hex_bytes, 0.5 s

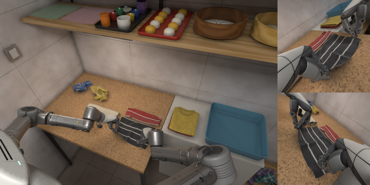R -21 962 552, -18 98 -6, -13 4 99, 0, tips 18 47 134, 27 54 135, 7 48 133, -11 47 60. L -207 963 645, 9 98 -17, -80 -3 -60, 0, tips 16 -38 137, 24 -46 133, 9 -52 136, -11 -45 61. Base. Camera 1806, -4 69 72, 100 5 0

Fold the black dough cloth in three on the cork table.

7F58057C1808893882FEE7EB74984181687582E7FF88F83D8007D585E7F17FB7C87F787F782FFF8008008008008008008008008008007F47F7800800800
